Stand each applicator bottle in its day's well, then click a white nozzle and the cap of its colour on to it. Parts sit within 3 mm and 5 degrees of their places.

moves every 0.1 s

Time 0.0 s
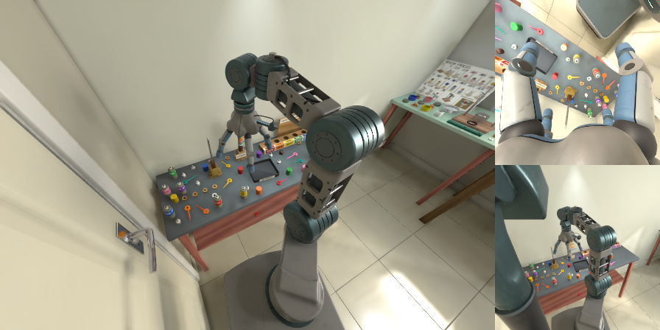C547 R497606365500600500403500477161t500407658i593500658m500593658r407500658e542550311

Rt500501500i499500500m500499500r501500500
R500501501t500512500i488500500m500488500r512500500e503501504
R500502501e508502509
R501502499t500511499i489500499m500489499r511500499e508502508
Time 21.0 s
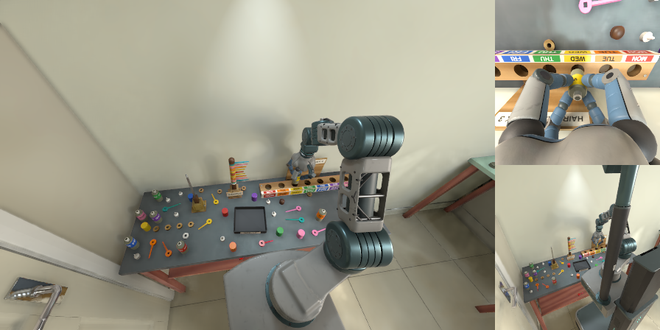C547 R562671389499600508420495560028t500477657i524500657m500523657r477500657e566562327

R500505499
R499510498
R499511498
R500508499
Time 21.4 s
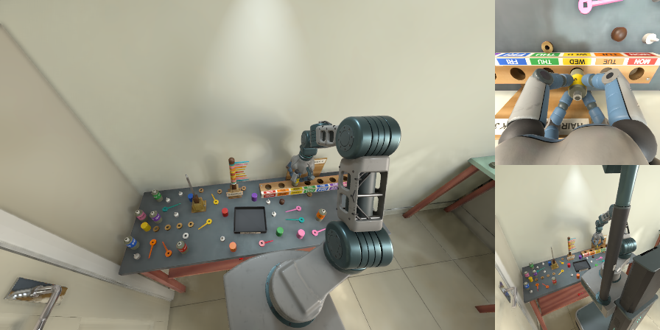C547 R562674389499600508420495560028t500477657i524500657m500523657r477500657e566563328

R500508500
R500509500
R500510500
R500510500
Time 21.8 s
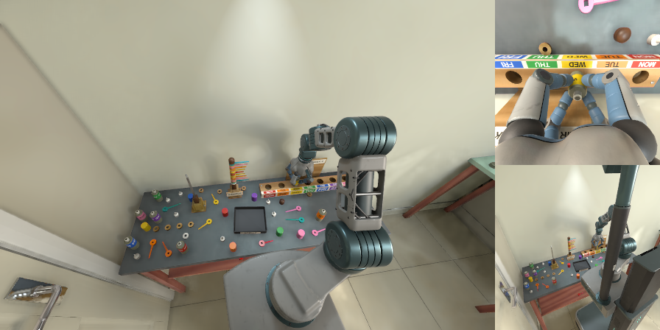C547 R562678389499600508420495560028t500477657i524500657m500523657r477500657e566565330

R500509500
R500506500
R500503500
hold
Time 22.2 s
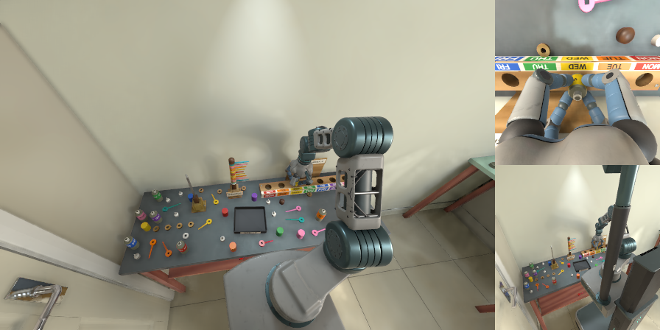C547 R562681389499600508420495560028t500477657i524500657m500523657r477500657e566566332

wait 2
R500501500t500504498i493500497m500494497r506500497
R500502500t500501500i499500500m500501500r499500500
Rt500498500i502500500m500502500r498500500
Rt500496500i504500500m500504500r496500500
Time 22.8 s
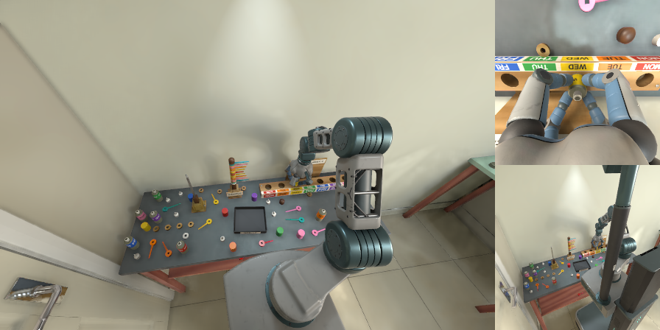C547 R562681389499600508420494560031t500475657i525500657m500525657r475500657e566566332

hold
hold
Rt500498500i502500500
Rm500501500r499500500
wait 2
R500497500t500498500i502500500m500502500r497500500
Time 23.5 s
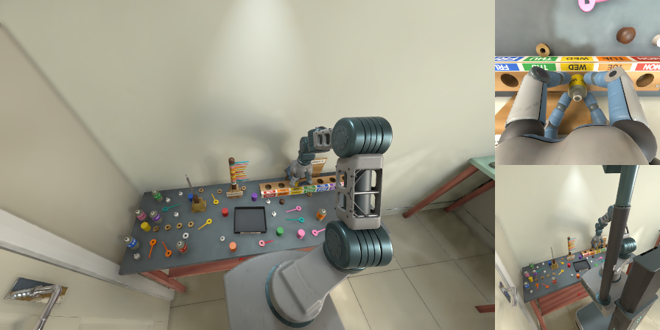C547 R562681389499600508420495560039t500471657i529500657m500529657r471500657e566566332

R500493500
R500487500
R500482499
R501481498
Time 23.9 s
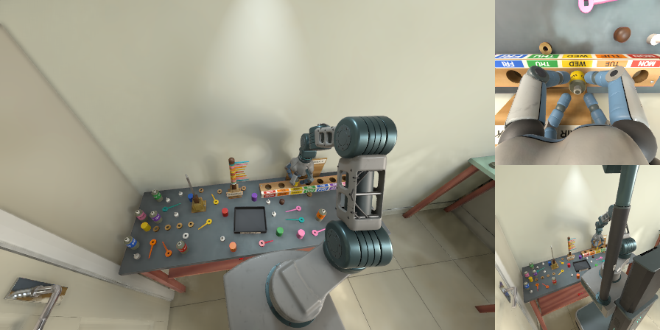C547 R562676389499600508420494560042t500469657i530500657m500530657r469500657e566564329

R503484495
R508487490
R512489483
R517492475500501500500
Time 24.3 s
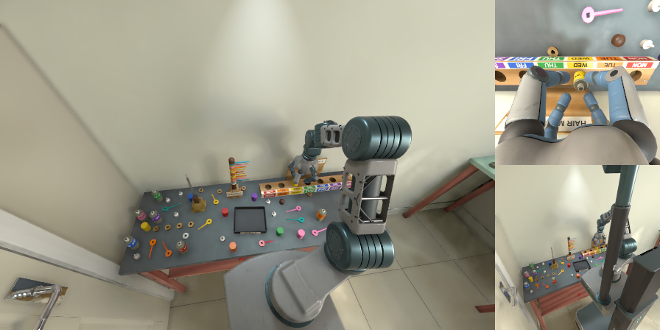C547 R565670384499600508420494560042t500469657i531500657m500531657r469500657e568560323

R521496469500502500500
R525501463500502500500e514494469
R527504459
R526506456
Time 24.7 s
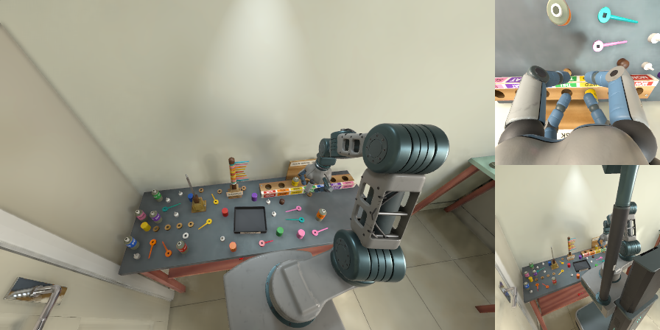C547 R575670369499600508422494562043t500469657i531500657m500531657r469500657e573557310

R523506456500499500500
R517502458500498500500
R511497461
R506495467499499500500
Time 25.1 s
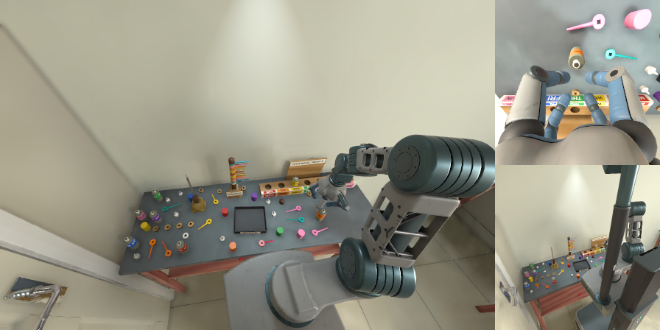C547 R583671351499600509421494561043t500469657i531500657m500531657r469500657e576554296

R504495475
R503499486
R501504495
hold
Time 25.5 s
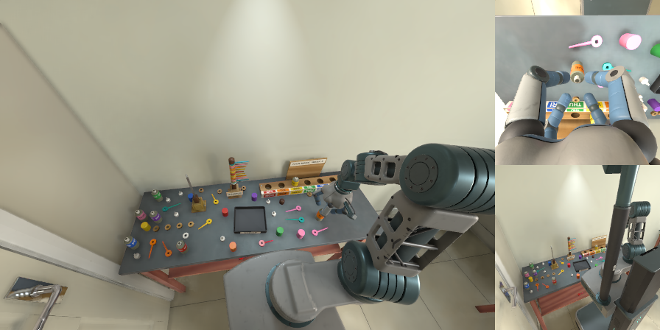C547 R584670344499600508420494560043t500469657i531500657m500531657r469500657e577552291

R500502500
hold
hold
hold
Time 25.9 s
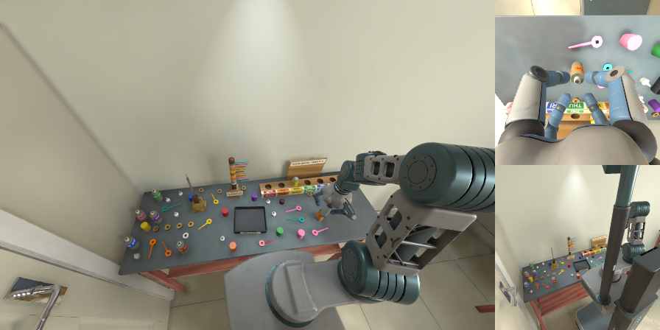C547 R584671344499600508420494560043t500469657i531500657m500531657r469500657e577553291

R500511500
R500522500
R500525500
R500522500t500504500i496500500m500496500r504500500
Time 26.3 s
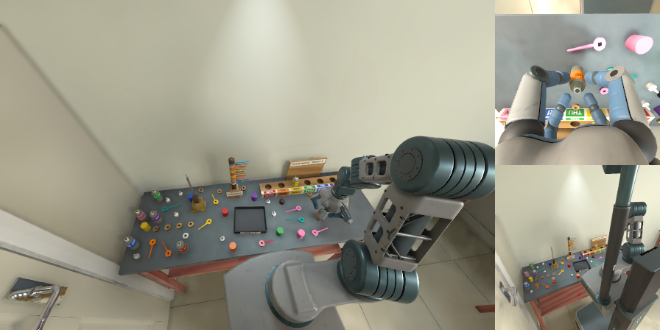C547 R584679344499600508420494560042t500469657i530500657m500530657r469500657e578555297

R500515499501500500500
R500507500t500504500i496500500m500496500r504500500
R500502500t500504500i496500500m500496500r504500500
Rt500504500i496500500m500496500r504500500
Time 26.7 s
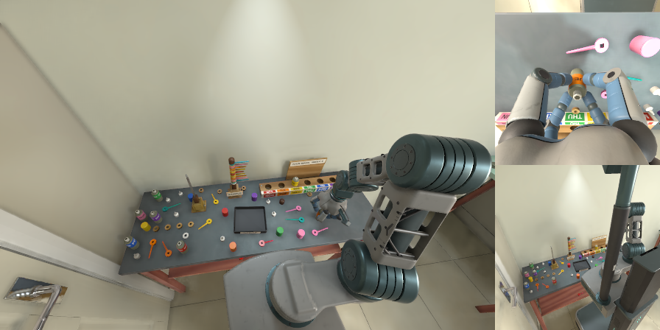C547 R584682344499600509420494560032t500475657i525500657m500526657r474500657e578556301

Rt500504500i496500500m500496500r504500500
Rt500499500i499500500m500501500r499500500
Rt500502499i496500498m500495498r504500498
Rt500506497i491500495m500490495r510500495
Rt500509496i487500494m500486494r514500494
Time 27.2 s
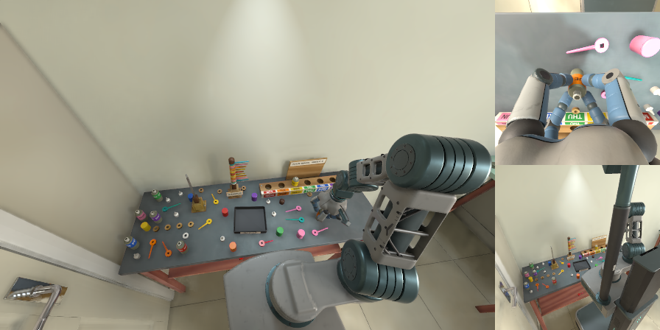C547 R584683344499600509420494560029t500476657i523500657m500524657r475500657e578556301

hold
R500499500r512500495
R500496500
R499493501
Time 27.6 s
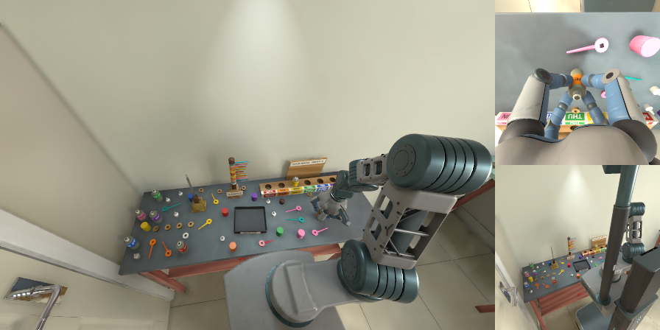C547 R584682344499600509420494560028t500477656i523500656m500523657r476500656e578556301

R494492505
R488492510
R480492517500499500500
R475491523
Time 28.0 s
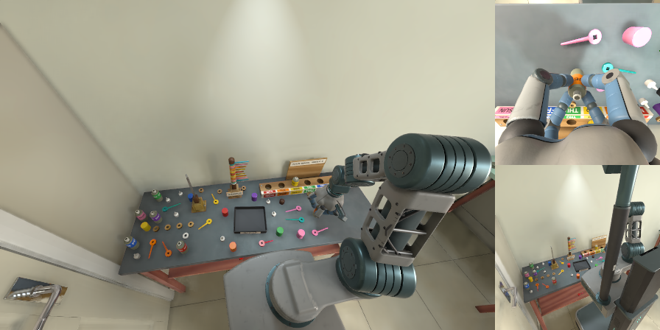C547 R579679348499600509420494560028t500477656i523500656m500523657r476500656e576555301

R472487529
R471483534499499500500
R470485537e488504517
R468489538
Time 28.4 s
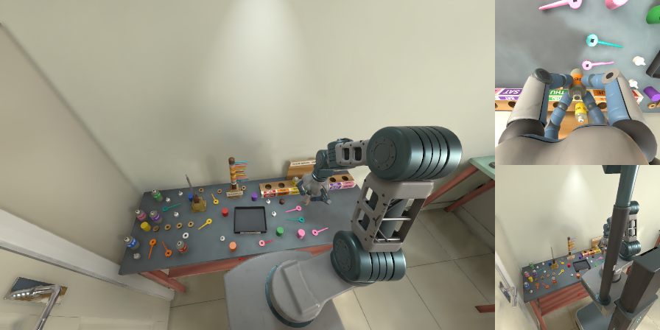C547 R567672362499600508419495559028t500477656i523500656m500523657r476500656e570555307

R466492538
R465494538
R467495535500501500500
R471496531
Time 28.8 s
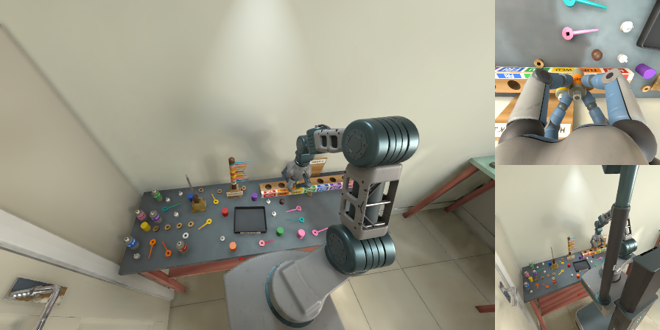C547 R553669378499600507420495559028t500477656i523500656m500523657r476500656e563558319

R476497526
R481498519
R490501511
R496504504
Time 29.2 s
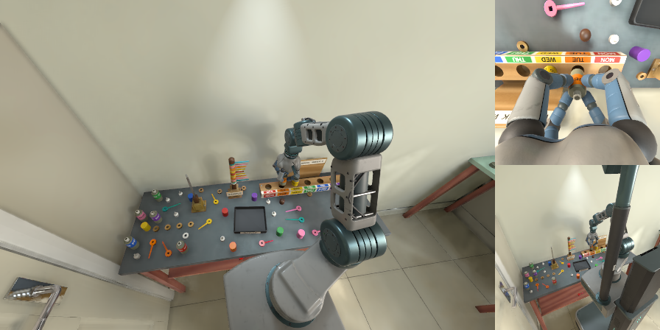C547 R545669386499600507420495560028t500477656i523500656m500523657r476500656e558560326

R499504501
hold
hold
hold
hold
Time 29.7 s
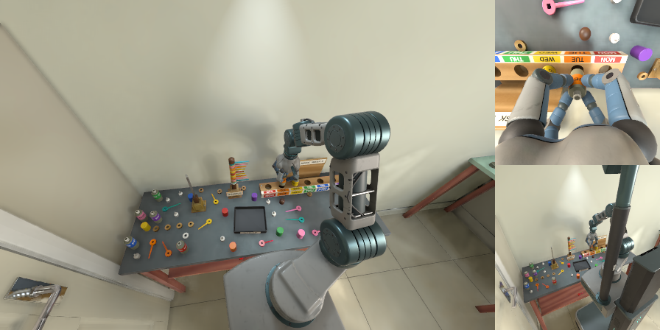C547 R544670387499600507420495560028t500477656i523500656m500523657r476500656e558560326

R500505500
R500509500
R500510500
R500509499
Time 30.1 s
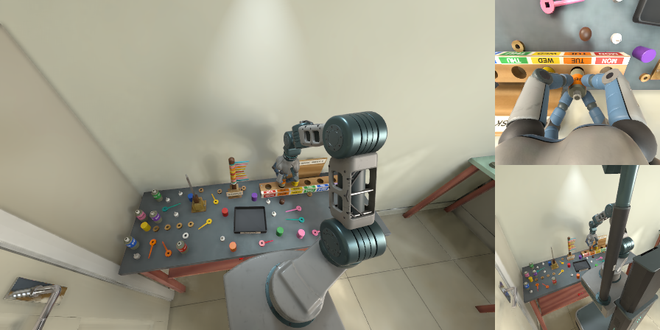C547 R544673386499600507420495560028t500477656i523500656m500523657r476500656e557561328

R500508500
R500509500
R500510500
R500511500
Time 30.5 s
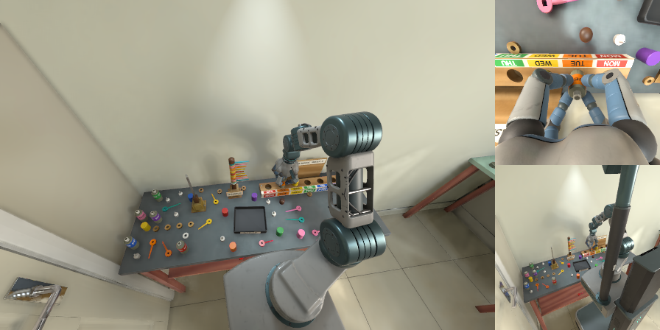C547 R544677386499600507420495560028t500477656i523500656m500523657r476500656e557563330

R500509500
R500506500
hold
hold
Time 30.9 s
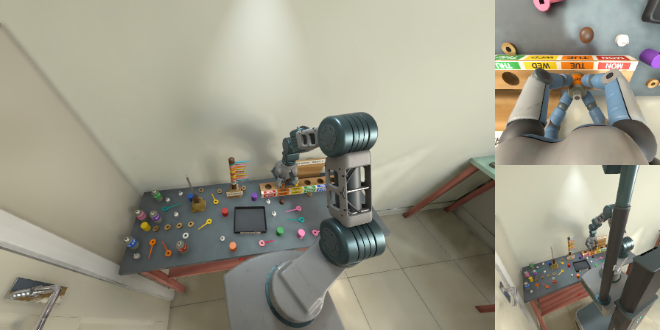C547 R544680387499600507420495560028t500477656i523500656m500523657r476500656e557564332

R500500500
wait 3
R500501500t500504499i494500498m500494498r506500498
R500502500t500501500i499500500m500501500r499500500
Rt500498500i502500500m500502500r498500500
Rt500497500i503500500m500503500r497500500
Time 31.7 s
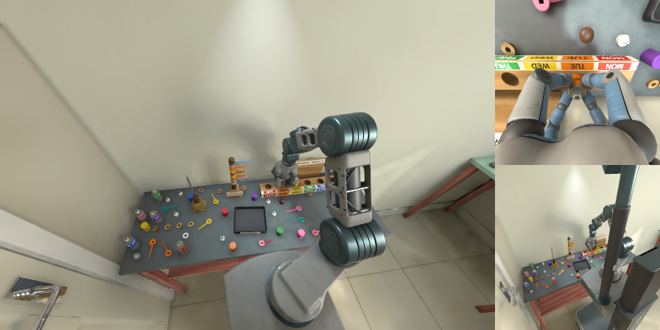C547 R544681387499600507420495560033t500474657i525500657m500526657r474500657e556564332

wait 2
Rt500498500i502500500m500502500
Ri503500500r499500500
Rt500498500m500502500
Rr499500501
Rt500497501i503500501m500503501r497500501
R500496500
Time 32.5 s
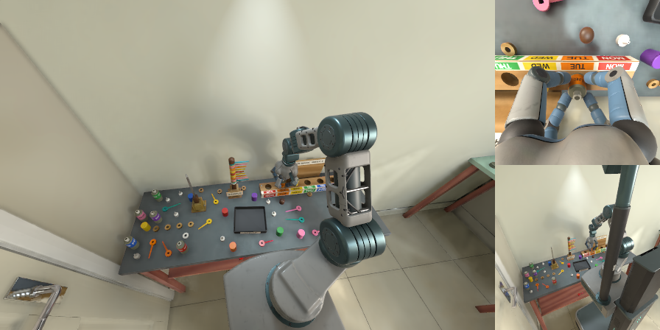C547 R544680387499600507420495560041t500470657i530500657m500530657r470500657e556564332

R500492500m500502500r498500500
R500486499i501500500
R500482499
R498482498
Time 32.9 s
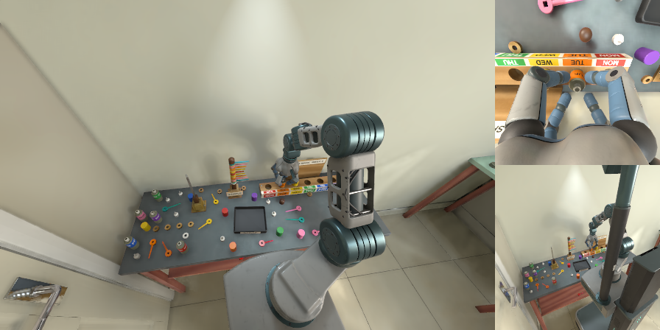C547 R544674386499600508420495560043t500469658i531500658m500531657r469500657e557562329

R495484495
R489486490
R483487485
R475491478
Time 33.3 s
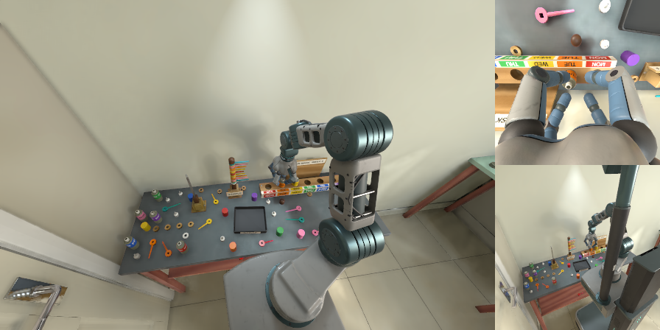C547 R539668381499600508420495560043t500469658i531500658m500531657r469500657e556558323

R469495473499500500500
R464499468
R461501466498500500500e490497485
R460503465e488498488
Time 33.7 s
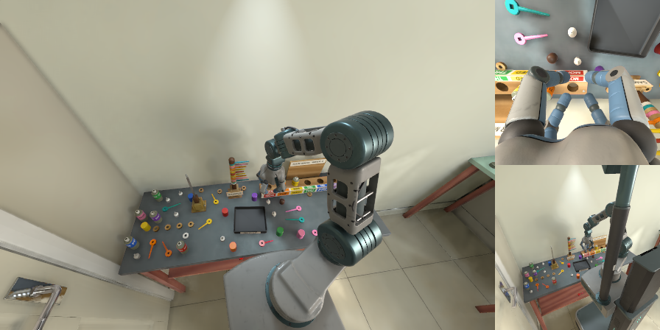C547 R523668367499600506420496560044t500469658i531500658m500531657r469500657e552556317

R460504465
R457505466498500500500
R457504466
R457503468498499500500
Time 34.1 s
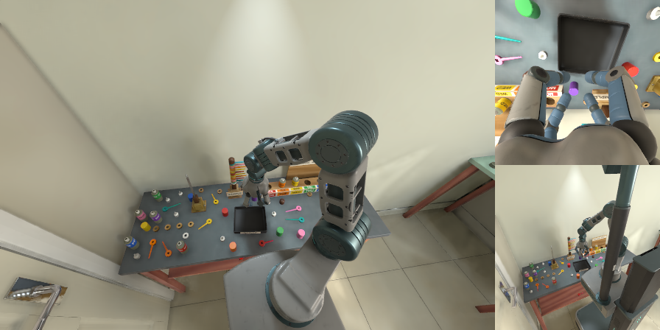C547 R505670352500600505420497560044t500469658i531500658m500531657r469500657e544555314

R456503469
R455503470
R455503471498500501500
R454503472
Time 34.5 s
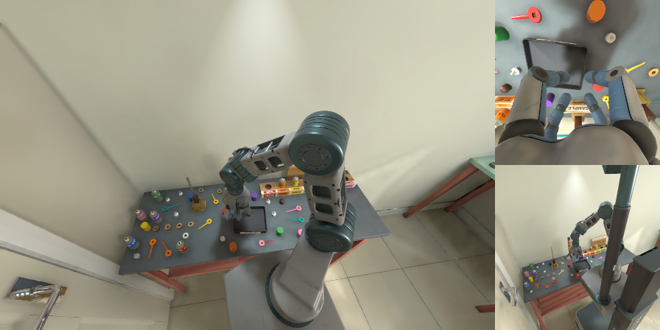C547 R486671340500600503420498560044t500469658i531500658m500531657r469500657e534555314

R453503473498500500500e470507500
R453502473e469509498
R454501474499500500500e469509498
R453500474
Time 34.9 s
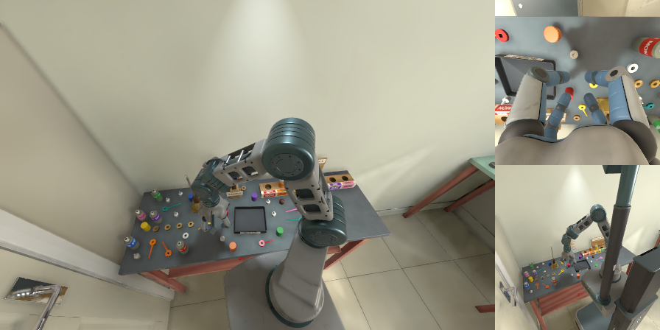C547 R466672328500600501420500560044t500469658i531500658m500531657r469500657e520559314

R453499473499500500500
R453498473
R454498473499500501500
R457497475
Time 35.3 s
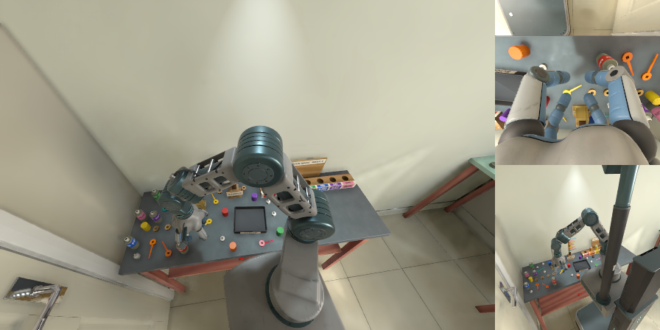C547 R446671316500600500420500560044t500469658i531500658m500531657r469500657e505563312

R462496477
R469496481
R476498485
R486502492
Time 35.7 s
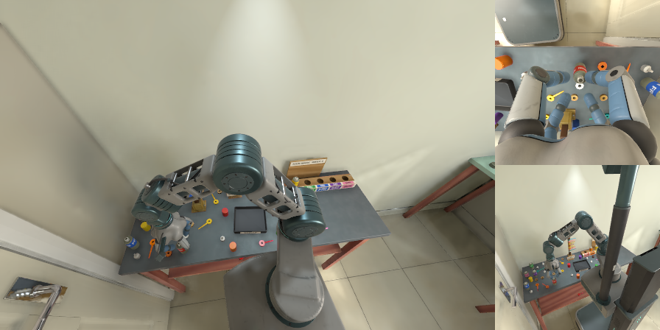C547 R433670309500600500420500560044t500469658i531500658m500531657r469500657e495566309

R494504497
R499503499
R500501500
hold
hold
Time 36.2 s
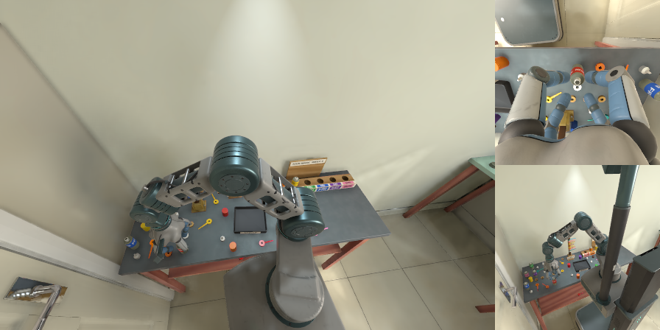C547 R433671308500600500420500560044t500469658i531500658m500531657r469500657e493566309

R501511500
R501522499500501500500
R500526499e492513499
R500522500t500506500i495500500m500496500r505500500
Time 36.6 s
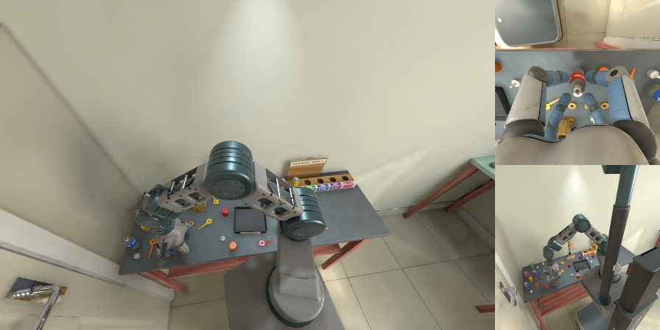C547 R433680308500600500421500561043t500469658i531500658m500531657r469500657e490570309

R500514500
R500507500t500506500i495500500m500496500r505500500
R500503500t500506500i495500500m500496500r505500500
Rt500506500i495500500m500496500r505500500
